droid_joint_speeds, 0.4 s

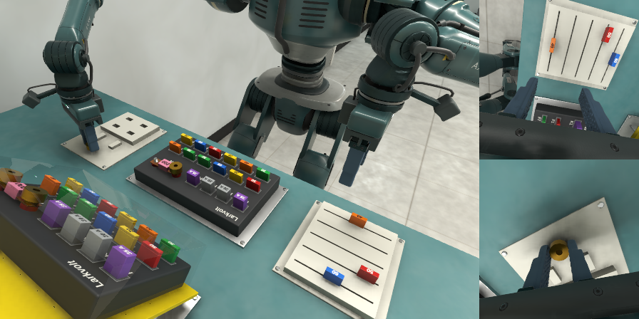R joints 87 51 -109 89 -91 68 -127, 490 -302 824, 0 0 -100, -26 -97 0, 25. L joints 64 64 -58 124 84 -102 145, 373 270 957, 1 0 -100, 100 -1 1, 60. Torso joints 385. Base. Camera 815 303 1265, -68 -39 -61, -54 84 7

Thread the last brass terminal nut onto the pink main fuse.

[0.17, 0.07, 0.08, 0.12, 0.08, 0.22, -0.25, 1.00, 0.00, 0.00, 0.00, 0.00, 0.00, 0.00, 0.00, 0.46, 0.000, 0.000, 0.000, 0.000]
